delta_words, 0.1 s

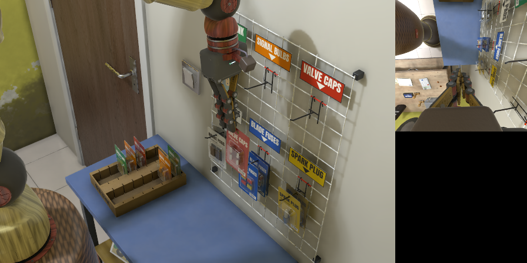R 64 712 900, 10 99 -13, 80 0 60, 0. Base. Camera 1249, -1 64 77, 100 1 0

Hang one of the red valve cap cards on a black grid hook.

R right 35 up 24 near 27 tipnear 1 ccw 1 close 1 B500500500
